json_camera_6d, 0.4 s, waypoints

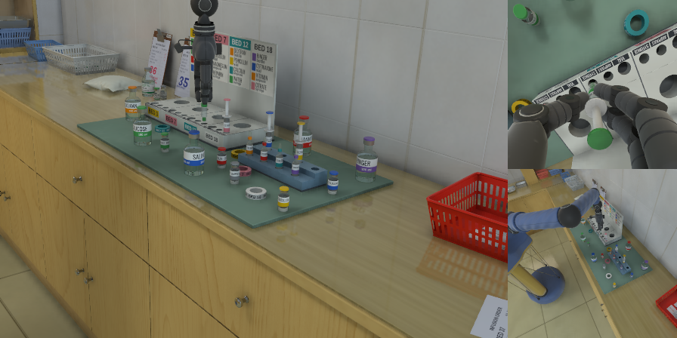R -146 -216 1743, -3 92 38, -14 -38 91, 3, tips 0 -14 177, 15 11 178, -15 11 178. Base. Camera 544, 4 -94 -34
{"arm": {"position": [-0.146, -0.216, 1.743], "rotation": [-0.989, 0.025, -0.144, -0.142, -0.380, 0.914], "gripper": 0.003, "thumb": [0.000, -0.014, 0.177], "index": [0.015, 0.011, 0.178], "middle": [-0.015, 0.011, 0.178]}, "base": [0.000, 0.000, 0.000]}

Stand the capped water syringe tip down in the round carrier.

{"arm": {"position": [-0.146, -0.195, 1.751], "rotation": [-0.989, 0.022, -0.144, -0.142, -0.378, 0.915], "gripper": 0.000, "thumb": [0.000, -0.007, 0.174], "index": [0.015, 0.006, 0.176], "middle": [-0.015, 0.004, 0.175]}, "base": [0.000, 0.000, 0.000]}
